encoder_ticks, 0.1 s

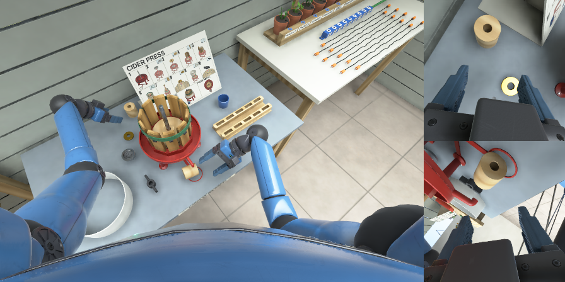R joints -7 3 92 53 -102 33, 395 -1 118, -25 76 -60, -41 -65 -64, 70. L joints 30 33 58 29 -78 -68, 649 422 120, 42 -30 -85, -58 -82 0, 76. Torso joints 682. Base. Camera 96 -2 869, 48 -2 -88, -3 -100 0
1969,2079,3090,2653,889,2422,70,2388,2425,2708,2375,1157,1274,76,682,0,0,2048

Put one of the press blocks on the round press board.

1982,2106,3025,2667,893,2492,70,2388,2425,2708,2375,1157,1274,76,682,0,0,2048
